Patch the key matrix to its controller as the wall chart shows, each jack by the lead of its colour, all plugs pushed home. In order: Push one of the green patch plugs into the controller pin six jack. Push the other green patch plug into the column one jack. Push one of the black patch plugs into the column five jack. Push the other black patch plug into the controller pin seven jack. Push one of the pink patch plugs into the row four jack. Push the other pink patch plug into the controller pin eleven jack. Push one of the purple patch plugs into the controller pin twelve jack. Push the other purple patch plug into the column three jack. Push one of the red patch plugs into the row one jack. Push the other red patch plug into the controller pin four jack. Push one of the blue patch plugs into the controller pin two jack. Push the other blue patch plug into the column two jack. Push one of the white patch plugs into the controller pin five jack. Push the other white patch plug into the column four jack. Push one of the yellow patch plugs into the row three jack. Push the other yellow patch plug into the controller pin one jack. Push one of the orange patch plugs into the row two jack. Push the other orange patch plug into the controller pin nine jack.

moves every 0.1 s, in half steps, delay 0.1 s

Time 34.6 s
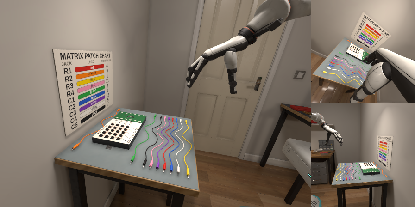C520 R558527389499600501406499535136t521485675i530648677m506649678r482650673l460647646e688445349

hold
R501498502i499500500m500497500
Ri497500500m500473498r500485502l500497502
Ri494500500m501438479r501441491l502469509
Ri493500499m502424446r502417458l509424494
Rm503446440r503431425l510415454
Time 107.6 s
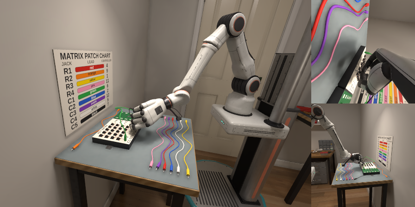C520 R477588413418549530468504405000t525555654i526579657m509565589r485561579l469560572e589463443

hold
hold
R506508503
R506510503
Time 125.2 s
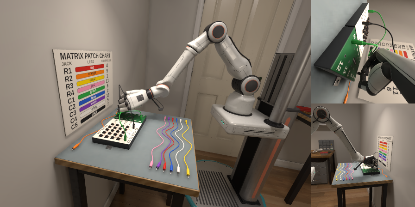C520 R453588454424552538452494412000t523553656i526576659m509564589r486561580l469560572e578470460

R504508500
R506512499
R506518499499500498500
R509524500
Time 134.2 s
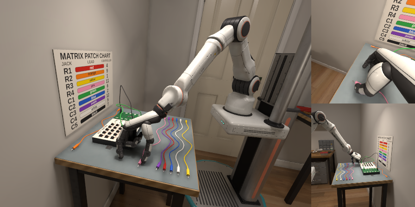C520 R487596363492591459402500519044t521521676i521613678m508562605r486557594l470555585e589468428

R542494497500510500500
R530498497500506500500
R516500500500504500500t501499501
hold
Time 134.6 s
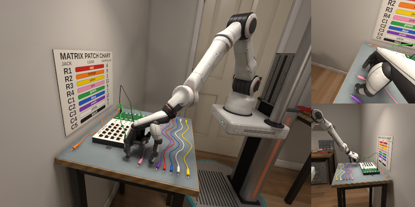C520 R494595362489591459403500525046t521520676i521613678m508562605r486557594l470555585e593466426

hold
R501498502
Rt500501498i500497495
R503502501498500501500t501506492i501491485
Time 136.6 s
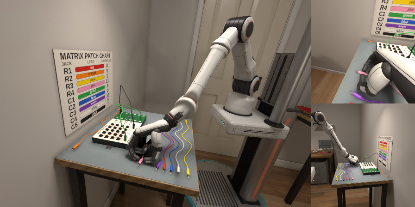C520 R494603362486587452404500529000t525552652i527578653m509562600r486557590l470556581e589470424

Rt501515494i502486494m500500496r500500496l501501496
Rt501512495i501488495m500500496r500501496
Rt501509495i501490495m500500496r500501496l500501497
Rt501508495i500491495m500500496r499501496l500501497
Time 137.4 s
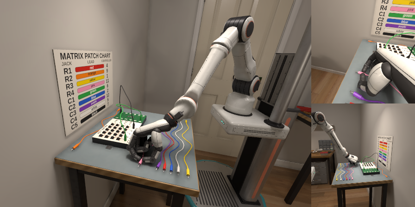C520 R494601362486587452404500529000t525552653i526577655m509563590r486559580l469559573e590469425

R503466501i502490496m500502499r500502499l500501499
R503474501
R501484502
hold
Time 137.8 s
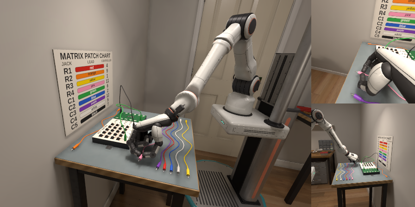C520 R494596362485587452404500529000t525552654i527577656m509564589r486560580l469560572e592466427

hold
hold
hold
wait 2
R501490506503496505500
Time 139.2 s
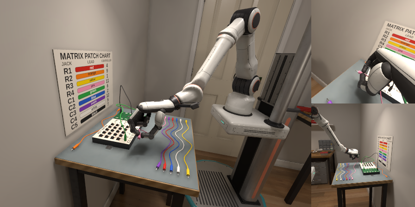C520 R488576376456585472413451489000t525553654i526576656m509564589r485561579l469560572e599458435

R490458540518474536500t503523487i505479485
R490462540514474533500
R487462539513474532500
R489466538513474532500
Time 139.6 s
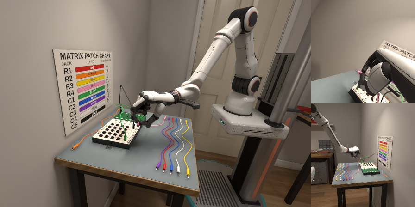C520 R485567384440575472433434466000t525553654i526576656m509564589r485561579l469560572e599457441

R488470536512476530500
R488474536508476527500
R488476536507476526500
R490478535506476524500
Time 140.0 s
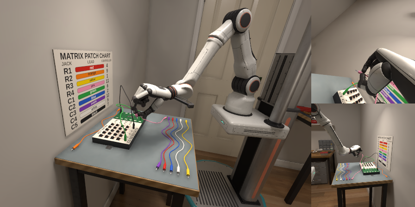C520 R482561390431564466455426450000t525553654i526576656m509564589r485561579l469560572e595458447

R490480535508476523500
R489484534507476521500
R488484532505476522500
R488486532505476522500
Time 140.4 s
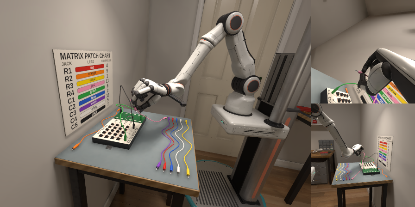C520 R480557397428555457479424439000t525553654i526576656m509564589r485561579l469560572e589461454

R490488531506474519500
R492488530506474519500
R490488531507474521500
R489492529510472522500
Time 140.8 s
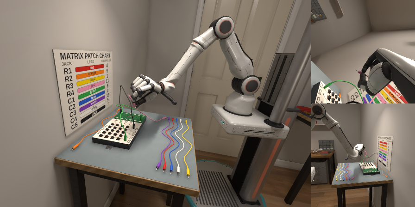C520 R478555402429547448500426433000t525553654i526576656m509564589r485561579l469560572e583465460

R489492529511470524500
R491492528514468524500
R491492528514468524500
R488494527516466525500
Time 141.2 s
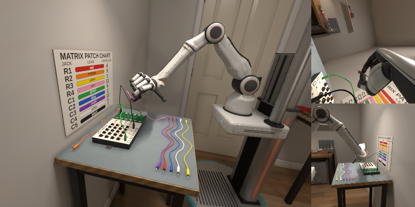C520 R476553407435541436530436429000t525553654i526577656m509564589r485561579l469560572e576472466

R489496529520462528500
R489496529521462529500
R489496529524460530500
R488498527529458532500t503524487i505477486
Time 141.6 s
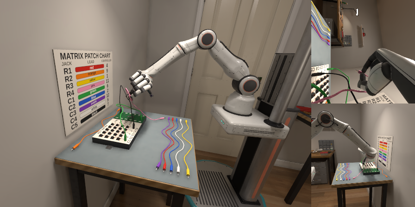C520 R473553414449540424567463436000t525553654i526576656m509564589r485561579l469560572e569480470

R489502525531458531500
R491506521529464527500
R492514518525470525500
R495524512520478519500t503525486i505476485
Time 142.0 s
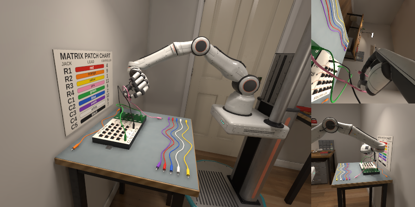C520 R472555418460546421586488450000t525553655i526576657m509564589r485561579l469560572e563489471

R498536508514486513500
R499546503507492508500
R501552502i505477485
R503554501t502522488i504479487
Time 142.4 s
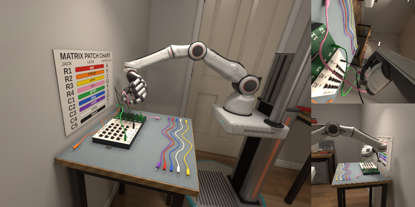C520 R471567419463548420590497456000t525553655i526576657m509564589r485561579l469560572e560495470

R503554501t502518491i504483490m500500499
R503554501t502514493i503487492r500501499
R503554501t501513494i502488493
R503548501t502515493i503486492
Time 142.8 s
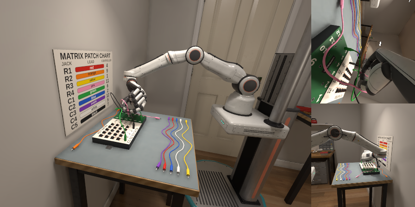C520 R471580419463548420590496456000t524553655i526576658m509564588r486562579l469560572e557501471

R503540501t501514493i502487492m500500501
R503526501t502515493i503486492
R503516501t501514493
Ri500487492
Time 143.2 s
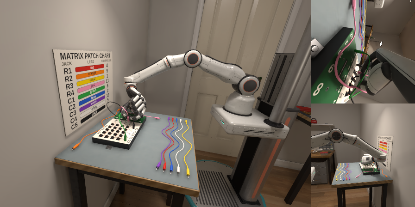C520 R472585419463548421590496456000t524553656i533575658m509564589r486562579l469560572e556505471

R501500502
hold
hold
hold
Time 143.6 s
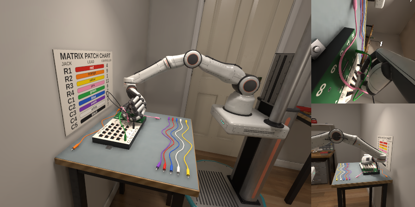C520 R471586419463548421590497456000t523553655i529576658m509564589r486562579l469560572e556505471

R507498496496500500500
R510500492490502499500
R510502492488502500500
R509506495491500500500
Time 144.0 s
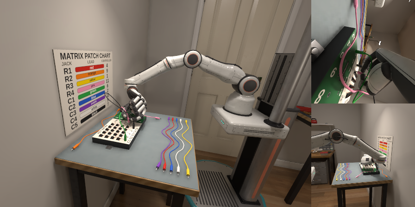C520 R473586418462543418589493455000t523553655i529576658m509564589r486562579l469560572e556506471

R505506497
R504506503497500499500
R504504507t503515493i500485491r500500501
R503502510t504517491i501483489
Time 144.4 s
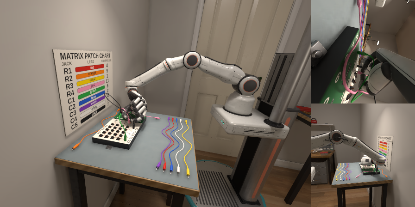C520 R473587418462542417589492455000t521553655i528576658m509564589r486562579l469560572e555507472

R502502512t505520490i502481488
R502500512t506522488i505478486
R501500511t506524487i505476484r500500499
R502500508498500501500t507527485i506474482
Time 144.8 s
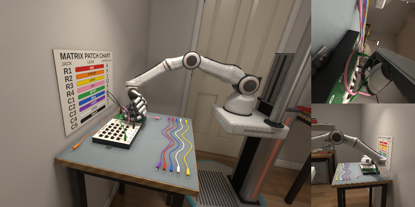C520 R473587420462542417589492456000t521553655i526576659m509564589r486562580l469560572e555508473

R503502505497500502500t506523487i505478484m500500499
R505506504t506522488i505478485
Rt506524486i505476483
Rt507527484i506474481m500500501
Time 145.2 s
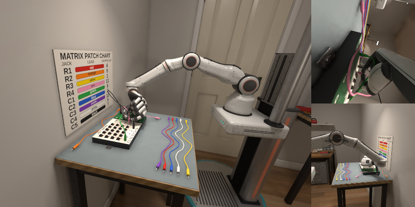C520 R473588421462540417589492456000t521553655i526576659m509564588r486561579l469560572e555509473

hold
hold
R502502503
R503506505
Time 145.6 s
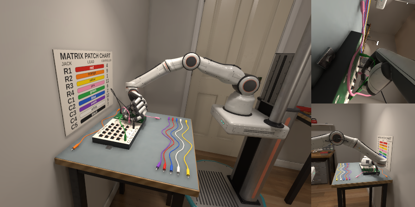C520 R473588421462540417589492456000t521554655i526576659m509564589r486561579l469560572e555509473

R505510504
R505516504
R506516503502500499500
R506520503501500497500
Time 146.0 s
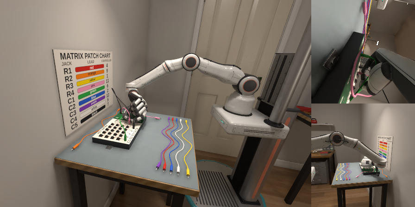C520 R473589421462540417589493456000t520554655i526577659m509564589r486561579l469560572e555510473

R507524501
R507524501501500497500
R509526500
R509528500
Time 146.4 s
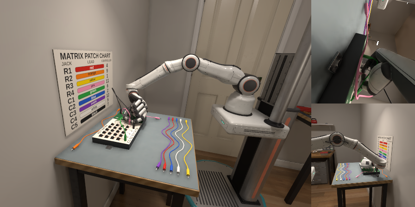C520 R473591421462540417589492455000t518554655i526577659m509564589r486561579l469560572e555511474

hold
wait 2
R507516501t510523487i505476483m500499501r500499501l501499501
R504510500500498500500t509512493i503488490m500497505r500499502l501498505
R503504501t507499499i500502496m500499509r500497508l502497510
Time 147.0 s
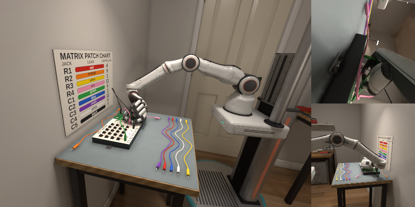C520 R473591421462541417589492455000t517554654i526577659m509564590r486561580l469559572e554511474

R501500502501500502500t506494500i499507498m499501511r500497512l501498507
R501494502504500503500t505494501i499508499m499500511l500499503
R502484499505500502500t502495501r500499506l500500502
R501478497510500501500t501498500i500501500m500499504l500500502
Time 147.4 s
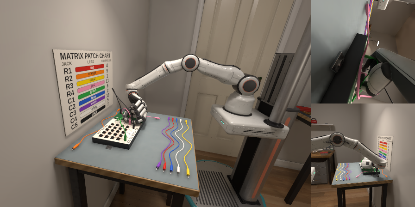C520 R473591421462542417589493456003t525549654i526585656m509562603r486557592l469556580e555509473

R501476497514498504500l500500502
R501476497514500504500t499501500l500500502
R501480497512500500500l501500502
R502488499
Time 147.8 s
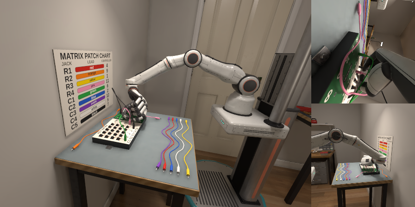C520 R473587421461548422589499455003t525548654i526585657m509562605r486557593l469556583e557502471

R502496499503500501500l501499501
R503498501
hold
Rt500502500i500497500
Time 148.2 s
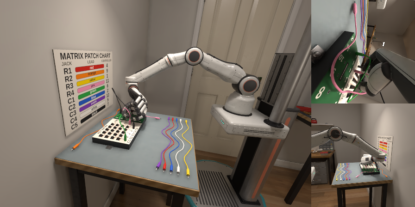C520 R473586421461550423589500455003t524549655i526585657m509562605r486557594l470555584e557501471

Rt500504500i500495500
Rt500504500i500495500
Rt500504500i500495500
Rt500503500i501495500
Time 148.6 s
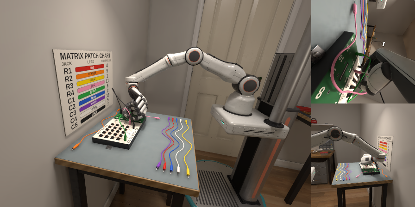C520 R473586421461550423590500455000t524554655i526580657m509561605r486557594l470555584e557501471

Rt500503500i501495500
Rt500503500i501495500
Rt500504500i500495499
Rt500504500i500499499
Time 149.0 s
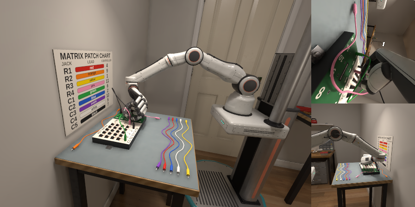C520 R473586421461550423590500455000t524556655i526576658m509561605r486557594l470555584e557501471

R500502500t501508495i501490494m500500498r500500498l500500499
R502506499t503517490i504482489m500500496r500500496l500500496
R504510500t505524485i506475483m500500495r500500496l501501496
R504516500499500498500m500500495r500500496l501501496
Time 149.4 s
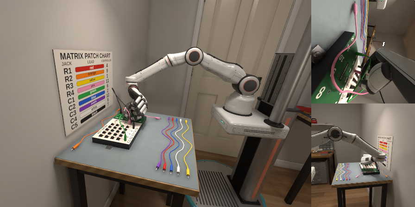C520 R473586421461550423589500455000t524557655i526576657m509562601r486557590l470556581e557501471

R507522501m500500495r500500496l501501496
R509528500500500496500m500500496r500500496
R509530500t505524485m500500496r500501496l500501497
R511532499m500500496r500501496l500501497
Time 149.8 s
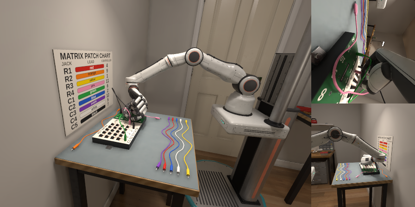C520 R473587421461550422589499455000t522557655i526576658m509562596r486557585l470557577e557502471

R511532499501498497500m500500496r499501496l500501497
Rm500500496r499501497l500501497
hold
Rm500502498r500502498l500501498
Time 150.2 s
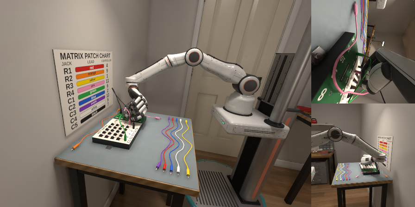C520 R473587421462550422589499455000t522557654i526576658m509563590r486559580l469559573e557502471

R510530497t506524486i505475484l500501499
R508522498t504514498i502485496m500500502r500500502l501500502
R504510500500498500500t501488516i497512514m500499506r500499505l501499505
R500490500499500503500t500469520i495534519m500499509r500498511l502496508
R498470497499500503500t500461517i495539516l501497509
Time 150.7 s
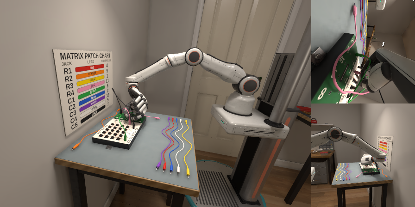C520 R473585421462550422589499455022t523537673i522599675m509562597r486557588l470556579e557502471

R501448506503500501500t498472507i498525506r500500505
R513444523508500498500t499489502i500509501m499500507r500500503
R521446538517500493500i501502500r500500503l500500502
R527444552525500488500i500499500m500500505l500500501
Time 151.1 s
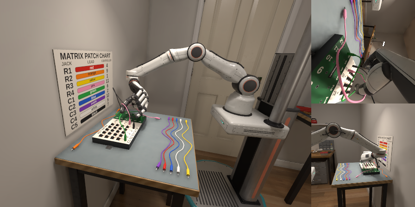C520 R475575426463556426589501455047t521520677i521614678m508562604r486557593l470555584e561493472

R532440562534498483500i500499500
R534436566541500479500
R535428558542504477500
R537418546540508478500
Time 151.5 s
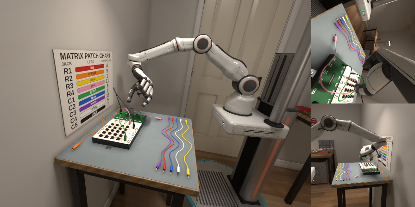C520 R483563440471579446589501454047t521519677i521613678m509562605r486557594l470555585e568482471

R538414531538516479500
R539418521537522477500
R544438517535524473500
R544466517536526471500
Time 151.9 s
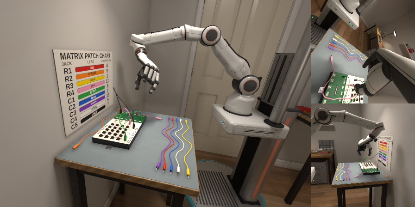C520 R492547448480595474581501441047t521519677i521613678m509562605r486557594l470555585e576472468

R545502519535528469500
R542532518533526468500
R540562519530524467500
R538584518526524469500
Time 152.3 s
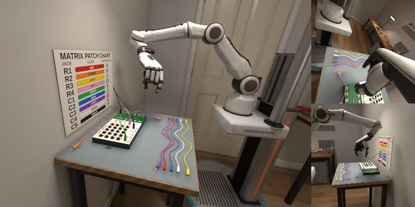C520 R502553453502600502567500426047t521519677i521613678m509562605r486557594l470555585e576472465

R537598516522522474500
R531602515519518476500
R526602513514514481500
R522602511511512482500
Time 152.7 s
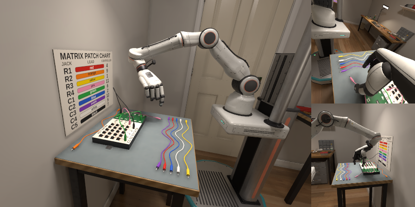C520 R510578457524596515554500416047t521519677i521613678m509562605r486557594l470555585e569480465

R517590509508510489500
R510576506504506495500
R506550503502502499500
R503528501
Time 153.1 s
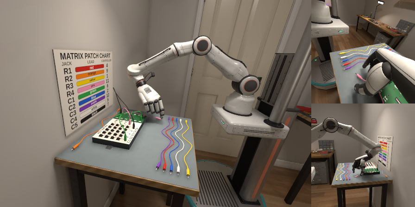C520 R512593459531594517551500414047t521519677i521613678m509562605r486557594l470555585e563488466

R500510500
hold
hold
hold
